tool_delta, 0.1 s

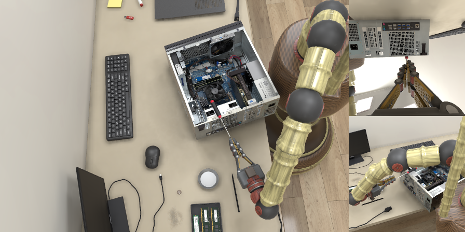R 74 1359 490, -37 5 93, -93 1 -37, 0. Camera 1541, -11 90 41, 99 12 0

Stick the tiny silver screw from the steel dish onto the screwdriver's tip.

R500499502500500500500
